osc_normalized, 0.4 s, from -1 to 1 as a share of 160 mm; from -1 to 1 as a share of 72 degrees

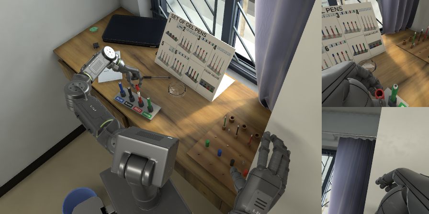R 235 -120 1640, 53 74 -42, 65 -3 76, 81, tips 13 -10 103, 18 89 104, 3 90 105, -11 90 102, -24 88 86. L 273 615 1049, -12 -57 -81, -99 1 15, 11, tips 12 -27 105, 20 -51 105, 5 -52 105, -9 -34 54, -18 -33 49. Base. Camera 5 -276 2165, 22 53 -82, 87 -49 -8

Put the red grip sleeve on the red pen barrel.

[0.002, -0.001, 0.000, 0.000, 0.000, 0.000, -1.00, 0.000, 0.000, 0.000, 0.000, 0.000, 0.000, 0.000, 0.000, 0.000, 0.000, 0.000, 0.000, 0.000, 0.000, 0.000, 0.000, -0.005, -0.011, 0.000, 0.000, 0.000, 0.81, 0.000, 0.000, 0.000, 0.000, 0.000, 0.000, 0.000, 0.000, 0.000, 0.000, 0.000, 0.000, 0.000, 0.000, 0.000, 0.000, 0.000, 0.000]
